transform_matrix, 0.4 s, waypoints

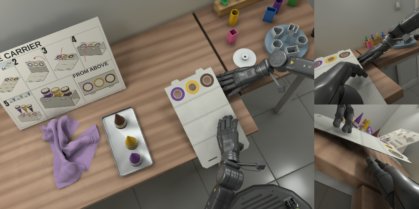R 604 -33 784, 7 32 -94, 19 92 33, 30, tips 56 104 74, 27 145 95, 5 153 102, -18 145 98, -40 120 88. L 424 57 846, 26 -52 -81, -91 14 -38, 89, tips 15 2 124, 21 -94 125, 4 -110 125, -13 -116 119, -31 -110 98. Base. Camera 191 401 2067, 36 -9 -93, -41 -91 -7
right matrix: -0.979 0.194 0.069 0.604 0.206 0.924 0.322 -0.033 -0.001 0.329 -0.944 0.784; gripper: 0.030; thumb: 0.056 0.104 0.074; index: 0.027 0.145 0.095; middle: 0.005 0.153 0.102; ring: -0.018 0.145 0.098; little: -0.040 0.120 0.088
left matrix: -0.315 -0.913 0.259 0.424 -0.843 0.144 -0.519 0.057 0.436 -0.382 -0.815 0.846; gripper: 0.089; thumb: 0.015 0.002 0.124; index: 0.021 -0.094 0.125; middle: 0.004 -0.110 0.125; ring: -0.013 -0.116 0.119; little: -0.031 -0.110 0.098
base: 0.000 0.000 0.000

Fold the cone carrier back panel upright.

right matrix: -0.980 0.187 0.066 0.608 0.199 0.926 0.321 -0.032 -0.001 0.327 -0.945 0.785; ring: -0.017 0.145 0.098; little: -0.040 0.123 0.085
left matrix: -0.183 -0.983 0.025 0.431 -0.849 0.145 -0.509 0.057 0.496 -0.114 -0.861 0.838; gripper: 0.088; index: 0.021 -0.095 0.125; little: -0.031 -0.110 0.099
